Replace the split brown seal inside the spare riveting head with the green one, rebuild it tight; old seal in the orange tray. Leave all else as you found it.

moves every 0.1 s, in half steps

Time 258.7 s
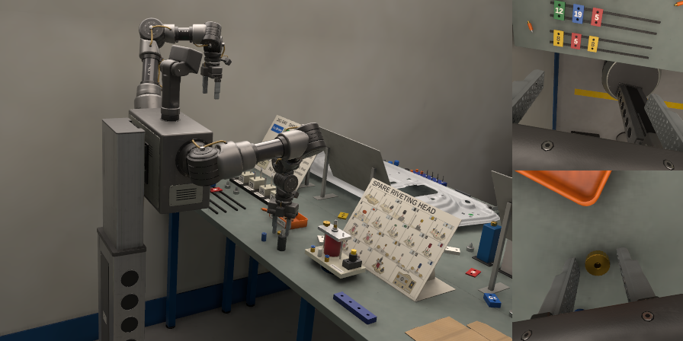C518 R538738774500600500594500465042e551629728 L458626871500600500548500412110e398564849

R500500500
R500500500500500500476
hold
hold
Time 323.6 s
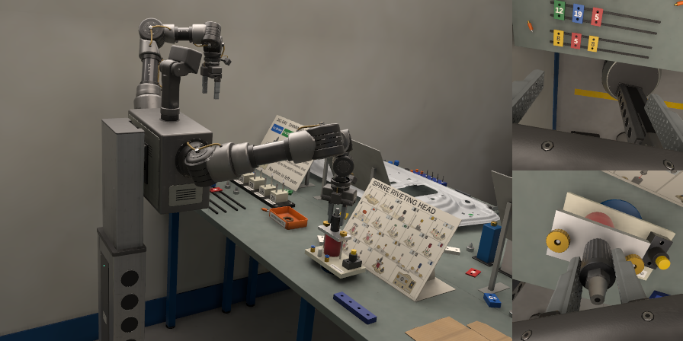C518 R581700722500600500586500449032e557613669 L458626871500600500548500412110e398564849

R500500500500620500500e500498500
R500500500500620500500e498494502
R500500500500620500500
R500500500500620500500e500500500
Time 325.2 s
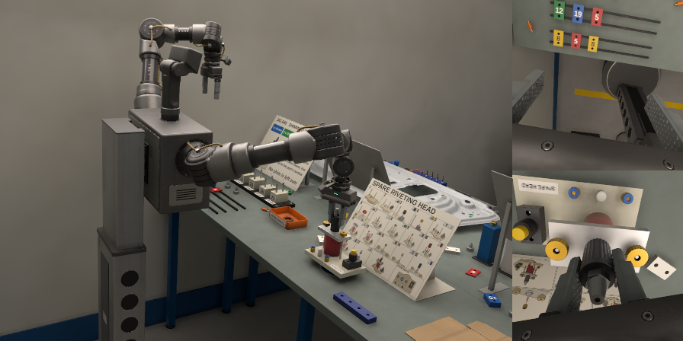C518 R581700722500600500430500571032e557613669 L458626871500600500548500412110e398564849

R500500498500610500510
R498500498500572500500
hold
hold
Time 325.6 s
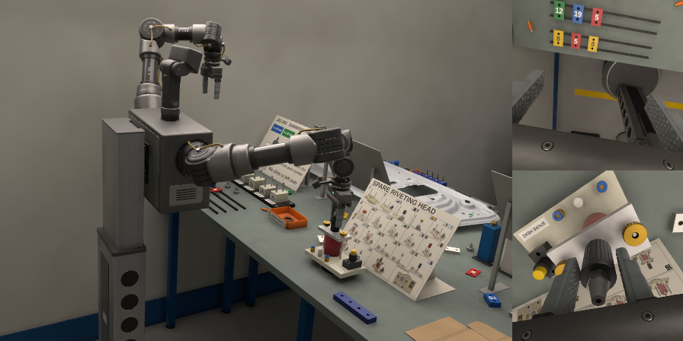C518 R581700722500600500475500597040e558615668 L458626871500600500548500412110e398564849

R500500500500492500500
R500500502500454500500
R500500502500410500500e497486506
R500500500500386500500
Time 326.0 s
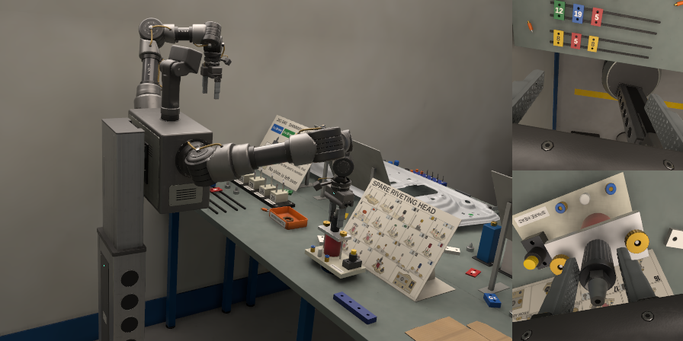C518 R581700722500600500456500590042e557614669 L458626871500600500548500412110e398564849

R500498498500380500500
R500500500500380500500e495482507
R500500500500380500500
R500500500500380500500
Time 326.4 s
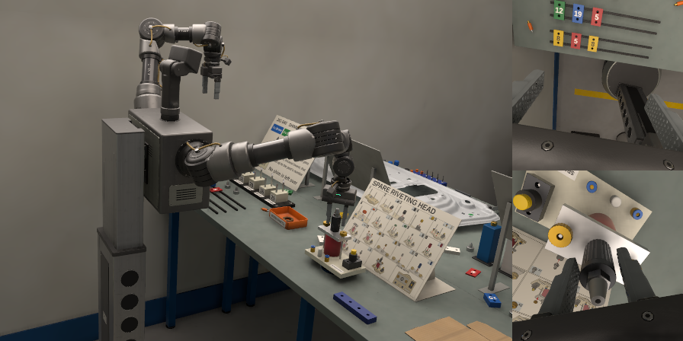C518 R581700722500600500401500517042e556610670 L458626871500600500548500412110e398564849

R500500500500380500500
R500498500500380498500
R500498500500382500500
R500500500500382500500
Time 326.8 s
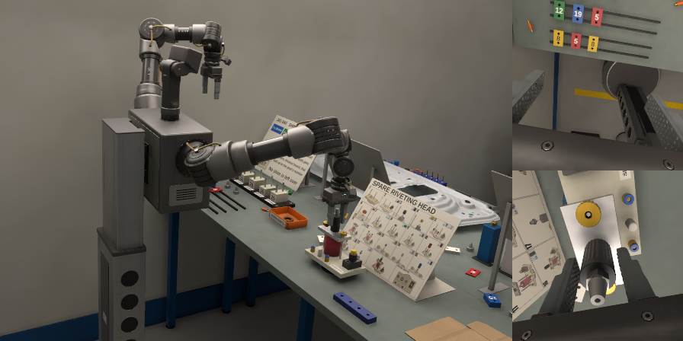C518 R581700722500600500416500446042e556608671 L458626871500600500548500412110e398564849

R500500500500380500500e502508496
R500500500500380500500
R500500498500382500500
R500500500500380500500e500498498
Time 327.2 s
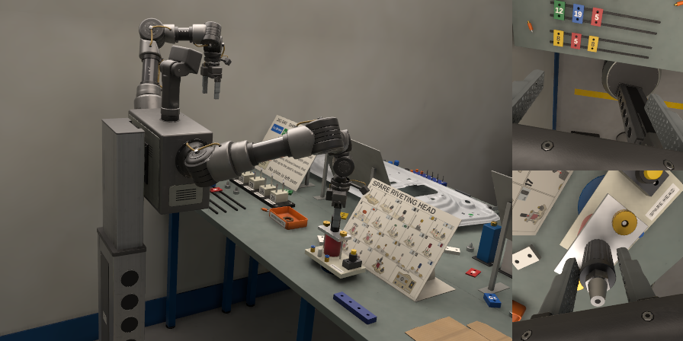C518 R581700722500600500486500401042e556608671 L458626871500600500548500412110e398564849

R500500500500382500500
R500500500500382500500e502504498
R500500500500380500500
R500500500500380500500
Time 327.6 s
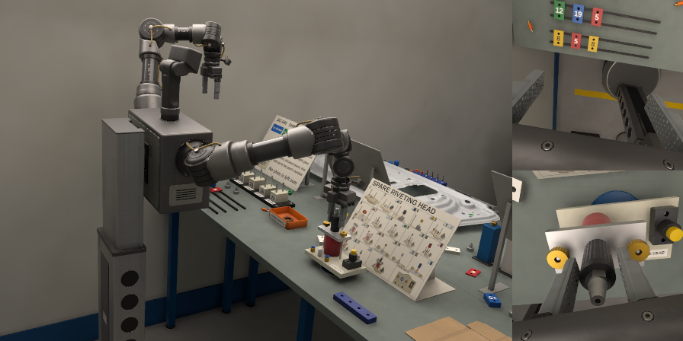C518 R581700722500600500572500430042e556609670 L458626871500600500548500412110e398564849

R500500500500380500500e500502498
R500498500500380500500
R500500500500380500500
R500500500500380500500e502504498
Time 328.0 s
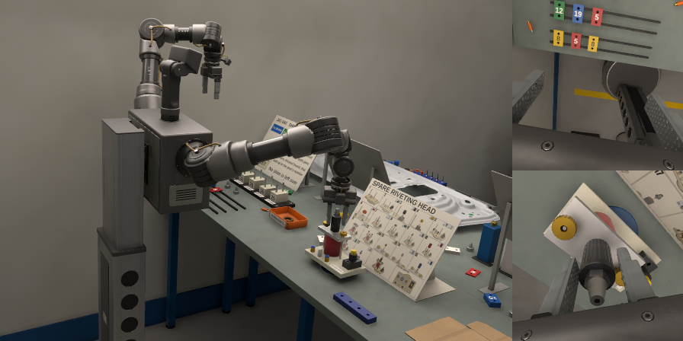C518 R581700722500600500600500497042e555608671 L458626871500600500548500412110e398564849

R500500500500380500500
R500500498500380500500
R498500500500390500483
R498498502500428500500
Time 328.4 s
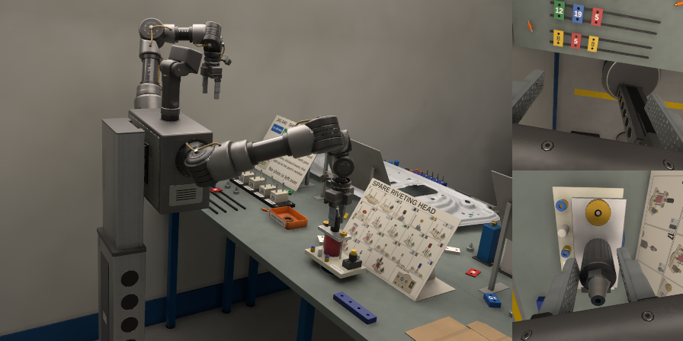C518 R581700722500600500562500579042e555608671 L458626871500600500548500412110e398564849

hold
hold
R500500498500500500500
hold
hold
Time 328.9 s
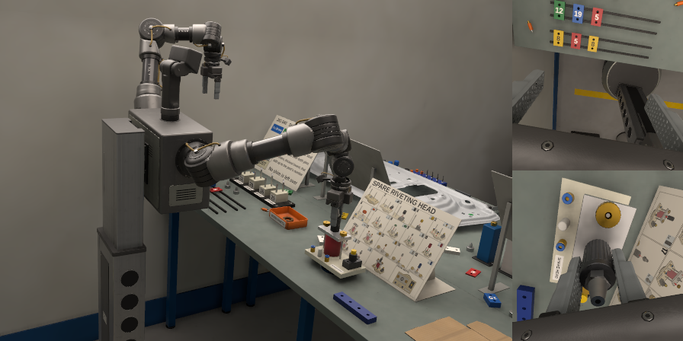C518 R581700722500600500551500586031e555607671 L458626871500600500548500412110e398564849

hold
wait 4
R500502498500546500500
R500502498500594500500
R500502498500618500500
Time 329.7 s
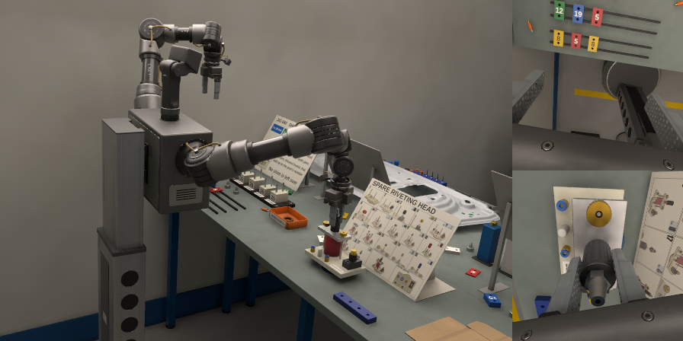C518 R581700722500600500567500574031e556609670 L458626871500600500548500412110e398564849

R500502498500620500500
R500502498500620500500
R500502498500620500500e503512494
R500502498502620500500
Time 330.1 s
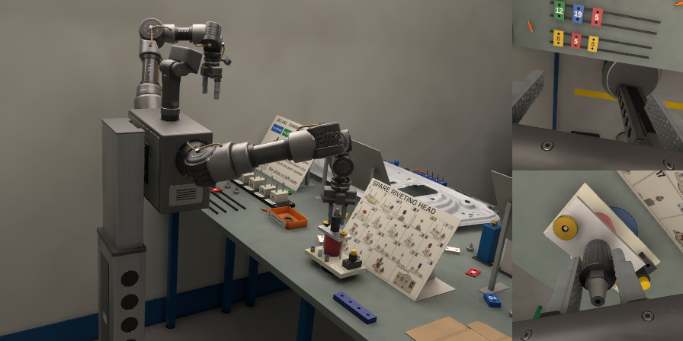C518 R581700722500600500599500489031e557612669 L458626871500600500548500412110e398564849

R500502498500620500500
R500502498500620500500e500500498
R500502498500620500500
R500502498500620500500
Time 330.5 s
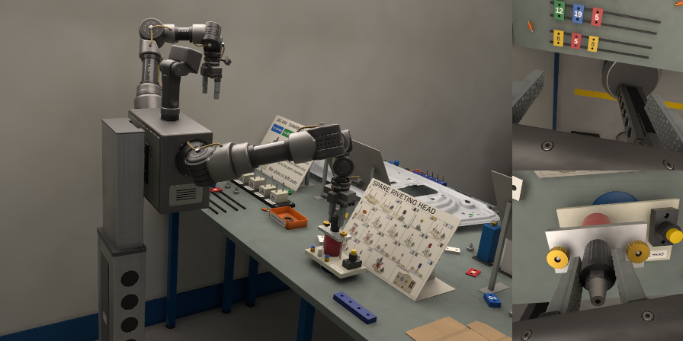C518 R581700722500600500557500418031e557613669 L458626871500600500548500412110e398564849

R500502498500618500500e500500498
R500502498500618500500e498492500
R500502498500620500500
R500502498500618500500e498496498
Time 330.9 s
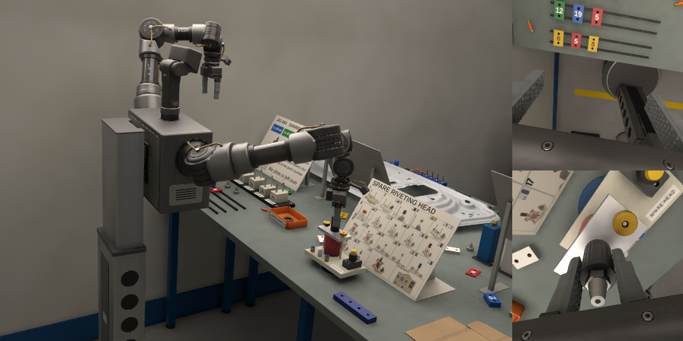C518 R581700722500600500476500403031e557614669 L458626871500600500548500412110e398564849

R500502498500618500500
R500502498500620500500e500502498
R500502498500620500500e500500500
R500502498500618500500e498494502
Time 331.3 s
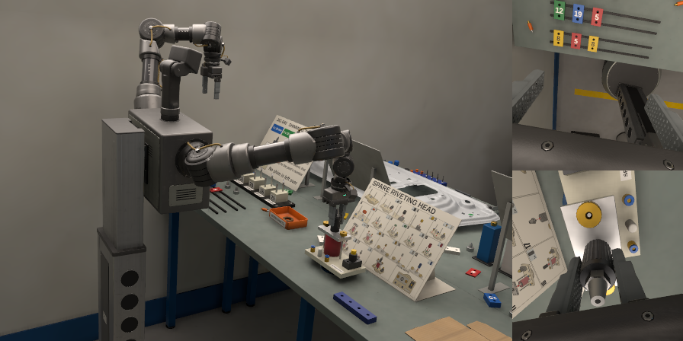C518 R581700722500600500412500453031e557613669 L458626871500600500548500412110e398564849

R500502500500618500500
R500502500500618500500e502504500
R500502500500620500500e500498500
R500502500500618500500
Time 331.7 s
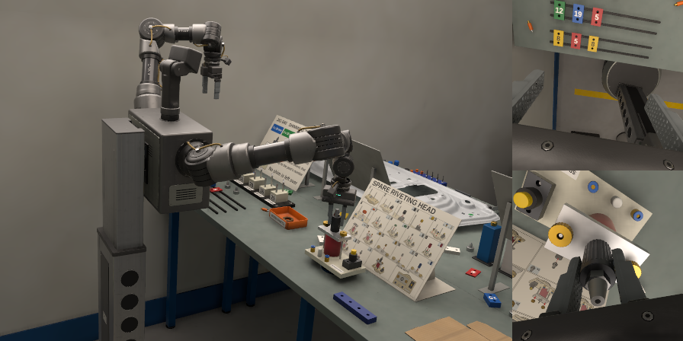C518 R581701722500600500406500534031e557613669 L458626871500600500548500412110e398564849

R500502500500618500500e500502498
R500502498500620500500e498494502
R500502498500612500511
R502502498500572500500
